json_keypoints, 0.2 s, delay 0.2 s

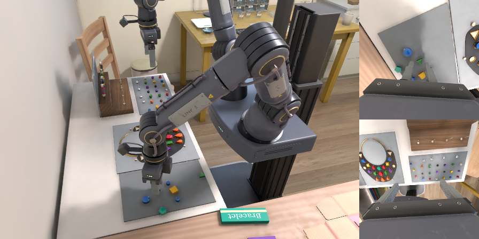R 408 -178 1034, 0 0 -100, 0 -100 0, 110. L 481 299 839, 0 0 -100, -43 -90 0, 29. Camera 555 830 1497, -21 -77 -61, -97 26 0
{"right": {"points": [408.4, -178.0, 1154.5, 408.2, -113.0, 1034.5, 408.2, -243.0, 1034.5]}, "left": {"points": [481.8, 298.6, 959.0, 470.9, 276.9, 839.0, 492.0, 320.6, 839.0]}}

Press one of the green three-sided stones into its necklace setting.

{"right": {"points": [408.4, -177.9, 1154.5, 408.2, -112.9, 1034.5, 408.1, -242.9, 1034.4]}, "left": {"points": [481.6, 298.7, 944.6, 470.3, 277.1, 824.6, 491.8, 320.6, 824.5]}}
